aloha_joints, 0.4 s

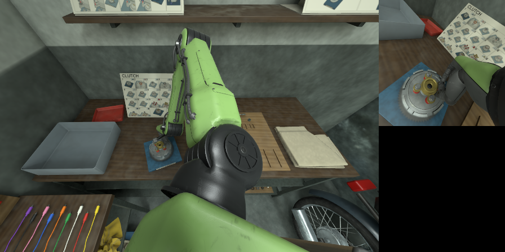R joints -66 121 129 -55 155, 368 -350 95, 3 13 -99, 83 -56 -4, 0, tips 18 35 106, 19 56 108, 7 44 63, -10 43 56. Torso joints 804. Base. Head -66 52. Camera 81 -69 703, 25 -56 -79, -91 -41 0
[-1.150, 2.113, 2.250, -0.962, 2.702, 0.00, 0.018, 0.035, 0.106, 0.019, 0.056, 0.108, 0.007, 0.044, 0.063, -0.010, 0.043, 0.056, 0.804, 0.000, 0.000, 0.000, -1.153, 0.909]

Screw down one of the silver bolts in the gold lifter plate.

[-1.150, 2.114, 2.249, -0.961, 2.700, 0.05, 0.018, 0.033, 0.106, 0.018, 0.061, 0.108, 0.007, 0.043, 0.069, -0.010, 0.042, 0.061, 0.804, 0.000, 0.000, 0.000, -1.152, 0.909]
